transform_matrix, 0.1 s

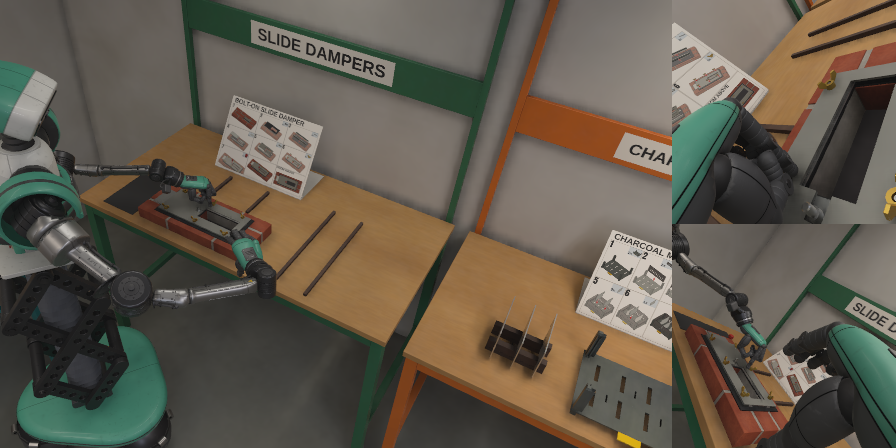R 474 -303 239, -1 65 -76, 0 76 65, 96, tips 15 -8 124, 21 102 125, 4 103 125, -13 103 121, -27 98 105. L 530 152 71, 30 -16 -94, -92 19 -33, 0, tips 21 -44 80, 17 -49 125, 6 -44 75, -10 -40 66, -22 -39 59. Base. Camera 121 -1429 1397, 39 65 -66, 89 -46 8
right matrix: -1.000 0.000 -0.011 0.474 -0.008 0.760 0.650 -0.303 0.008 0.650 -0.760 0.239; gripper: 0.096; thumb: 0.015 -0.008 0.124; index: 0.021 0.102 0.125; middle: 0.004 0.103 0.125; ring: -0.013 0.103 0.121; little: -0.027 0.098 0.105
left matrix: -0.233 -0.925 0.301 0.530 -0.968 0.191 -0.163 0.152 0.094 -0.329 -0.940 0.071; gripper: 0.000; thumb: 0.021 -0.044 0.080; index: 0.017 -0.049 0.125; middle: 0.006 -0.044 0.075; ring: -0.010 -0.040 0.066; little: -0.022 -0.039 0.059
base: 0.000 0.000 0.000

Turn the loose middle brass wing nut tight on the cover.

right matrix: -1.000 0.000 -0.012 0.475 -0.008 0.761 0.648 -0.301 0.009 0.648 -0.761 0.238; middle: 0.004 0.104 0.125; ring: -0.012 0.104 0.122; little: -0.028 0.102 0.103
left matrix: -0.232 -0.925 0.300 0.545 -0.968 0.189 -0.164 0.170 0.095 -0.328 -0.940 0.071; index: 0.017 -0.049 0.124
